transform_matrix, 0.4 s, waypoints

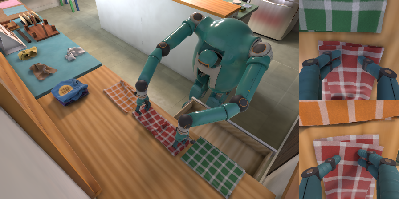R 594 -99 798, -1 1 -100, -100 -8 1, 37, tips 0 -27 146, 12 27 147, -12 26 147. L 576 235 798, 0 0 -100, 100 9 0, 36, tips 0 27 146, 12 -26 146, -12 -26 146. Base. Camera 1026 530 1761, -41 -53 -74, -79 62 0
right matrix: 0.080 -0.997 -0.008 0.594 -0.997 -0.081 0.015 -0.099 -0.015 0.006 -1.000 0.798; gripper: 0.037; thumb: 0.000 -0.027 0.146; index: 0.012 0.027 0.147; middle: -0.012 0.026 0.147
left matrix: -0.092 0.996 0.003 0.576 0.996 0.092 -0.002 0.235 -0.002 0.003 -1.000 0.798; gripper: 0.036; thumb: 0.000 0.027 0.146; index: 0.012 -0.026 0.146; middle: -0.012 -0.026 0.146
base: 0.000 0.000 0.000

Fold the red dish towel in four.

right matrix: 0.080 -0.997 -0.002 0.597 -0.997 -0.080 0.011 -0.107 -0.011 0.001 -1.000 0.797; gripper: 0.036; middle: -0.012 0.027 0.147
left matrix: -0.092 0.996 0.004 0.576 0.996 0.092 0.001 0.242 0.001 0.004 -1.000 0.796; gripper: 0.037; thumb: 0.000 0.027 0.145; index: 0.012 -0.026 0.147; middle: -0.012 -0.027 0.147
base: -0.001 0.000 0.000
